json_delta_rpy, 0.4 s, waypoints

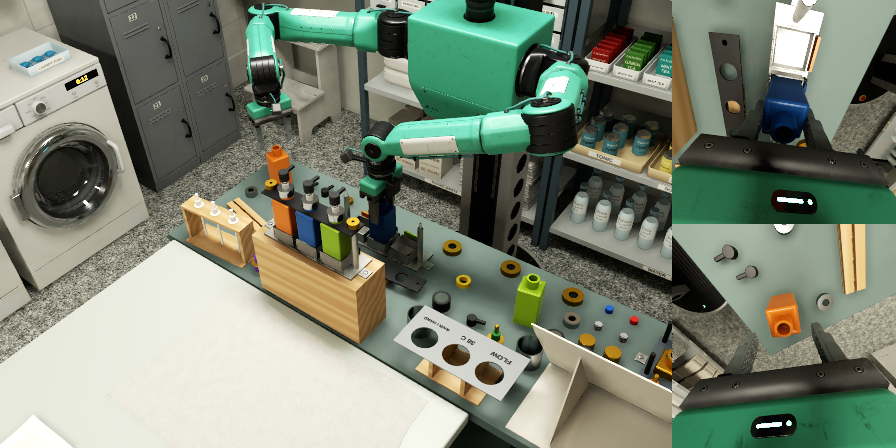R 493 -360 152, 1 1 -100, 94 -35 0, 72. L 533 35 109, 0 -1 -100, -100 0 0, 49. Base. Camera 1535 810 1162, -56 -52 -65, -64 77 -7

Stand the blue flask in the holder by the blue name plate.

{"right": {"position": {"x": 0.1, "y": 0.0, "z": -0.1}}, "left": {"position": {"x": 0.0, "y": -0.2, "z": -10.6}, "grip": 0.40}}
